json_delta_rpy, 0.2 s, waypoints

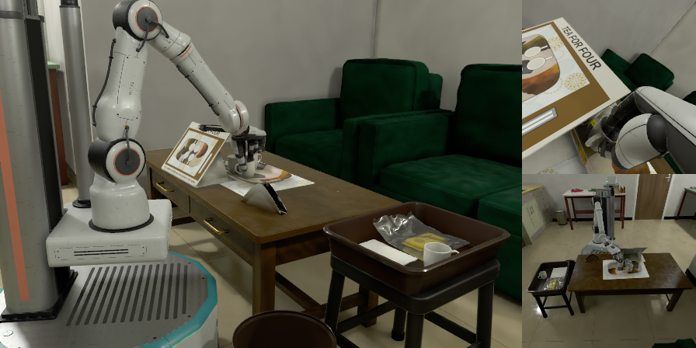R 441 417 61, 12 27 -95, 36 88 30, 3, tips 21 54 176, 33 78 178, 9 79 177, -14 61 80, -31 59 72. Base. Camera 272 -1232 490, 13 95 -27, 99 -13 1

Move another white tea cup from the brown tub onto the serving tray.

{"arm": {"position": {"x": -0.1, "y": 0.0, "z": 0.3}, "grip": 0.03, "thumb": {"thumb_x": 0.0, "thumb_y": -1.1, "thumb_z": 0.0}, "index": {"index_x": 0.0, "index_y": 0.6, "index_z": -0.5}, "middle": {"middle_x": -0.1, "middle_y": 0.9, "middle_z": -0.1}, "ring": {"ring_x": -0.4, "ring_y": -0.2, "ring_z": -0.5}, "little": {"little_x": 0.6, "little_y": -0.1, "little_z": -0.1}}}
